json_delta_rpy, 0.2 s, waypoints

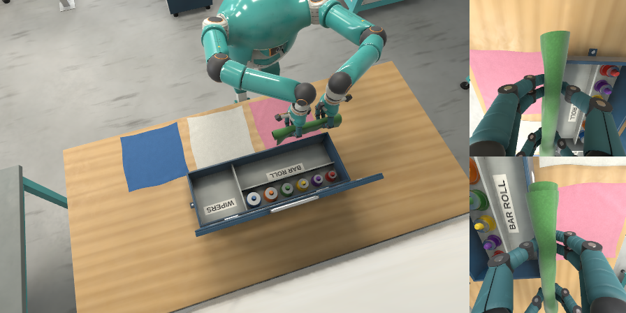R 582 -60 150, -1 -1 -100, -100 1 1, 15, tips 0 -18 144, 12 14 146, -12 14 145. L 578 67 149, 1 0 -100, 100 -1 1, 15, tips 0 24 144, 12 -8 146, -12 -7 146. Base. Camera 1050 -411 1180, -38 9 -92, 28 96 -2

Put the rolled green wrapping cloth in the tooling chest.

{"right": {"position": {"x": 0.3, "y": -0.3, "z": 0.5}, "grip": 0.00, "thumb": {"thumb_x": 0.0, "thumb_y": 16.9, "thumb_z": -7.0}, "index": {"index_x": 0.0, "index_y": -13.7, "index_z": -5.4}, "middle": {"middle_x": 0.0, "middle_y": -11.5, "middle_z": -4.3}}, "left": {"position": {"x": 0.3, "y": -0.3, "z": 0.7}, "grip": 0.00, "thumb": {"thumb_x": 0.0, "thumb_y": -17.0, "thumb_z": -6.0}, "index": {"index_x": 0.0, "index_y": 13.6, "index_z": -6.3}, "middle": {"middle_x": 0.0, "middle_y": 13.2, "middle_z": -6.2}}, "base": {"forward": 3.6, "left": -5.8, "turn_left": 0.0}}
